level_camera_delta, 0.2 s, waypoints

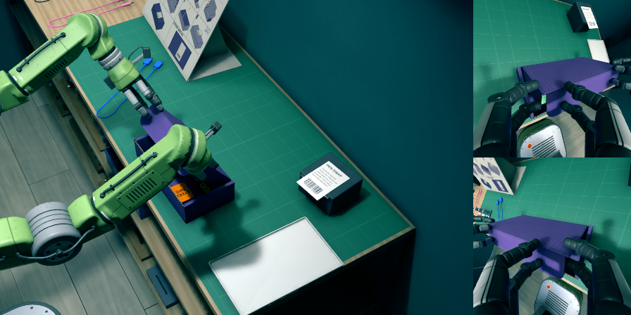R -97 1054 973, 1 79 62, 72 42 -55, 35, tips 18 -26 146, 18 25 146, -18 26 146, -18 -24 146. L -212 1054 1145, 57 79 -24, 21 -42 -88, 38, tips 18 26 146, 18 -28 146, -18 -25 146, -18 22 145. Base. Camera 2033, 0 73 68, 100 0 0

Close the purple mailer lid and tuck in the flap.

R486515494503501485502t500499501i500501500m500500500r500498501 L489516489512498491484t501499500i500503499m500500501r500503500 B500500500
